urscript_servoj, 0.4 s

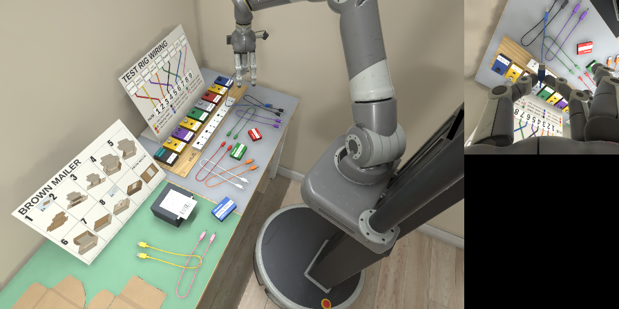R joints 35 41 29 82 -41 74 -163, 663 -179 1045, 0 0 -100, -76 65 1, 10, tips 0 -19 176, 30 101 173, 0 15 178, -30 101 173. Torso joints 813. Base. Camera 64 595 1777, 37 -44 -82, -76 -65 0
servoj([0.6176, 0.7142, 0.5008, 1.4230, -0.7195, 1.2967, -2.8505])
rq_move(238)
set_thumb([0.000, -0.019, 0.176])
set_index([0.030, 0.101, 0.173])
set_middle([0.000, 0.015, 0.178])
set_ring([-0.030, 0.101, 0.173])
set_torso([0.813])
set_base([0.000, 0.000, 0.0000])

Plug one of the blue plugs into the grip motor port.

servoj([0.5801, 0.9206, 0.4763, 1.3306, -0.7670, 1.1647, -2.9044])
rq_move(255)
set_thumb([0.000, -0.013, 0.174])
set_middle([0.000, 0.008, 0.175])
